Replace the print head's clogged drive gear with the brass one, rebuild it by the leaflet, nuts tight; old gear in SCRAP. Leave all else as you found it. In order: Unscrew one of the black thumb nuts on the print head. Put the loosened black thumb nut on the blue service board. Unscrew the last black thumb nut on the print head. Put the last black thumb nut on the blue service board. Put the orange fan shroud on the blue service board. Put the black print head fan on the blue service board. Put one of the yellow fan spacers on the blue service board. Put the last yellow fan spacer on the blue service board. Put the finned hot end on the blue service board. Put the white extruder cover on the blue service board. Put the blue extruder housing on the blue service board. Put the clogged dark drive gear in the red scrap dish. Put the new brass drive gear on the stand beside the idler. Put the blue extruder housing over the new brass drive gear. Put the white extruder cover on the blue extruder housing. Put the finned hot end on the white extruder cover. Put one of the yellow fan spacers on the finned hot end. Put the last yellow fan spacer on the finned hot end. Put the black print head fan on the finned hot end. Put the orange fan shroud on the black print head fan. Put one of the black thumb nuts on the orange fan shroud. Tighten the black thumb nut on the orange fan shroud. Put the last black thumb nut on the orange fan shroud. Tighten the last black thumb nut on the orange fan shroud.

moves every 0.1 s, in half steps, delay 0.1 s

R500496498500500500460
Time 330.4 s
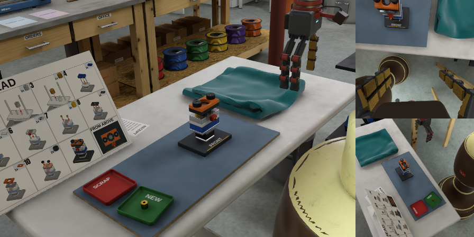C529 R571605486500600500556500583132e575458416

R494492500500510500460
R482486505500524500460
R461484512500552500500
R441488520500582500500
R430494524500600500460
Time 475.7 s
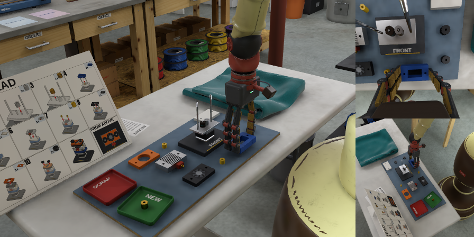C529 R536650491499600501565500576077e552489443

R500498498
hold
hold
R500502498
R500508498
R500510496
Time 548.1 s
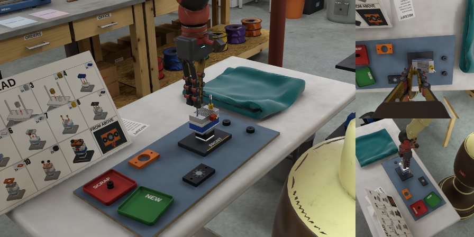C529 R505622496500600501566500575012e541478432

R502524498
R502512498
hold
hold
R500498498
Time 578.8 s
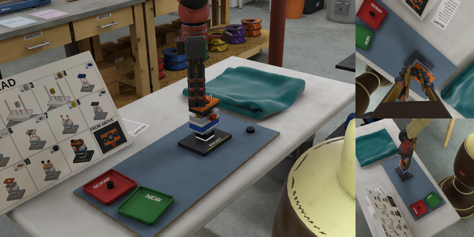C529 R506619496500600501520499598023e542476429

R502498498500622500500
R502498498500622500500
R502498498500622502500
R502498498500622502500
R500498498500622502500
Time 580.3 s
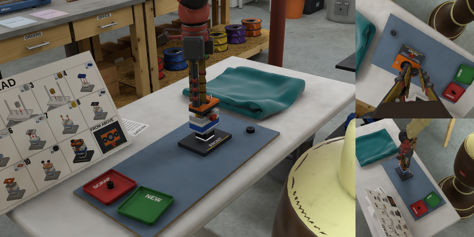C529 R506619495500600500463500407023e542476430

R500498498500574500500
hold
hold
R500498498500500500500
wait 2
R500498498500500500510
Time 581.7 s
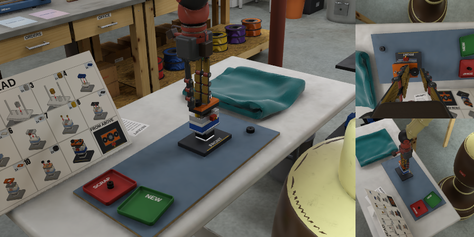C529 R506619496500600500435500424033e542476430

R500492496500444500500
R502494498500414500500
R502496498500390500500
R502496498500380500500
R500496498500378500500
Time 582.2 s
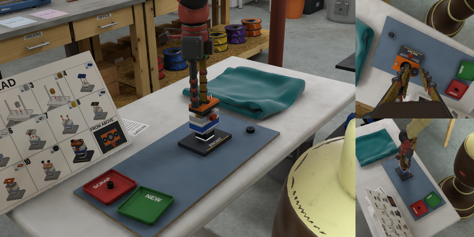C529 R506619495500600501499501400033e542476429

R500496498500378500500
R500496496500378500500
R502496498500378500500
R502496498500378500500
R502496498500376500500
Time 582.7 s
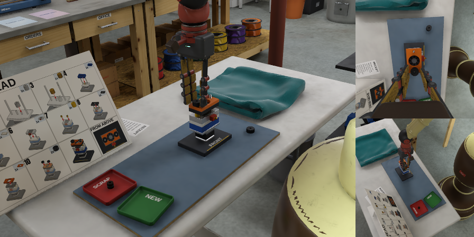C529 R506619496500600501589500453033e542476429

R500496498500376500500
R500496498500378500500
R500496498502378500500
R500498498502378500500
R500498496500378500500
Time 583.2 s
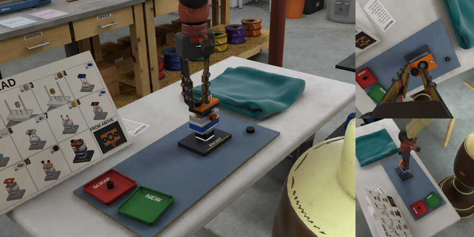C529 R506619496500600501581500559033e542476429

R500496498500378500500
R500496498500378500500
R500496498502378500500
R500496496502378500500
R500496496502376500500
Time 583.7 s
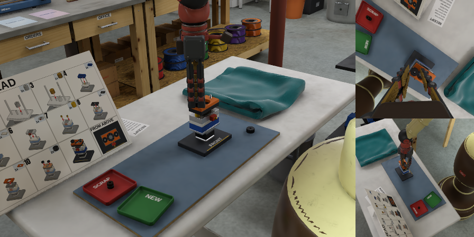C529 R506619496500600501484499599033e542476429

R500496498500376500500
R500496498500378500500
R500496498500378500500
R500498496502378500500
R500496496502386500500
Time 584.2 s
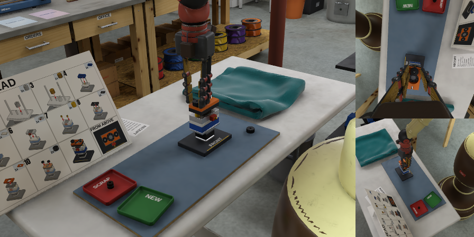C529 R506619496500600500405500530033e542476429

R500496496500426500500
hold
R502498498500496500500
hold
R502496496502500500486
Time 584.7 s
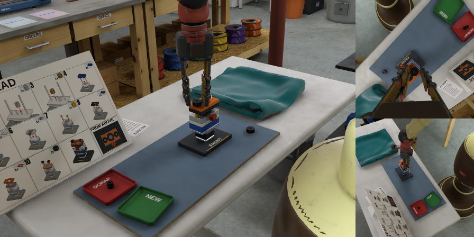C529 R506619496500600500401500486033e542476430

hold
hold
hold
hold
R500496498
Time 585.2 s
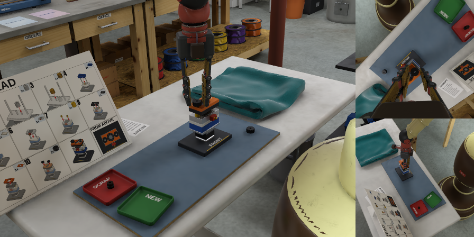C529 R506619496500600501401500486027e542476429

R500496498
hold
R500496498500506500494
R500496498500528500500
R502496498500556500500
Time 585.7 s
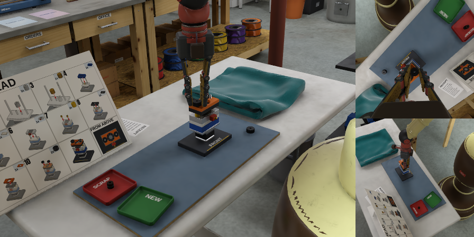C529 R506619496500600501400500490023e542476429

R502496498500586500500
R502496498500608500500
R502496498500620500500
R502496498500622500500
R502496498500622500500
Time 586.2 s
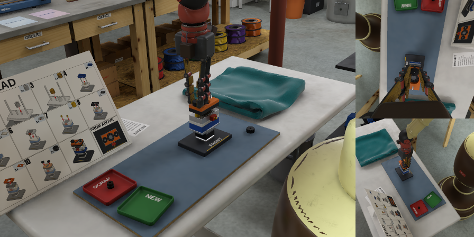C529 R506619496500600501429499570023e542476429

R502496498500622502500
R502496498500624502500
R502496498500624500500
R502496498500622500500
R502496498500622500500
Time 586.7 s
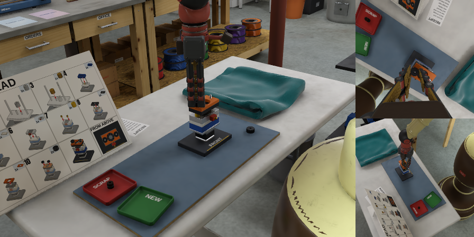C529 R506619496500600501531499595023e542476429

R502496498500622500500
R502496498500622500500
R502496498500624502500
R502496498500624502500
R502496498500622502500
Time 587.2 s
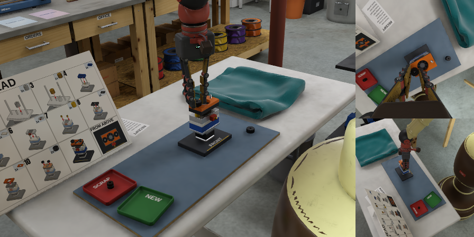C529 R506619496500600501599500515023e542476429

R502496498500622500500
R502496498500622500500
R502496498500622502500
R502496498500622502500
R502496498500624500500
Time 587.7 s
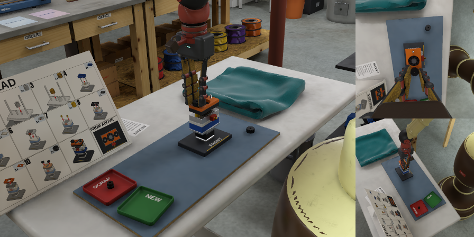C529 R506619496499600501558501419023e542476429

R500496498500624500500
R500496498500622500500
R500496498500622500500
R500496498500614500500
R502496498500574500500
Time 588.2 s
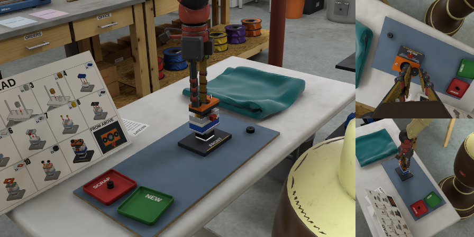C529 R506619495500600501453501411023e542476429

hold
hold
R502496498500500500500
hold
R502496498500500500510
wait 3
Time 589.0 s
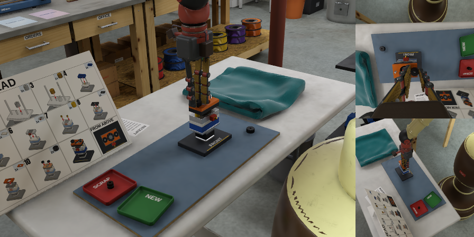C529 R506619496500600501435501424023e542476429

hold
hold
R498498496500494500500
R498496496500472500500
R500496496500444500500
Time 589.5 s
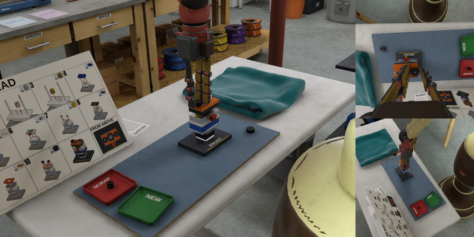C529 R506619496500600501438501422033e542476429

R502496498500414500500
R502496498500390500500
R500496498500380500500
R500496496502378500500
R502496496502378500500
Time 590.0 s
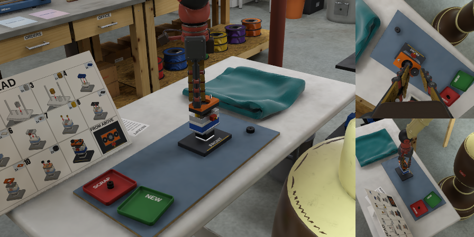C529 R506619496500600501520501402033e542476429

R502496496500378500500
R502496498500378498500
R500498498500378498500
R500496498500376500500
R500496498500376500500
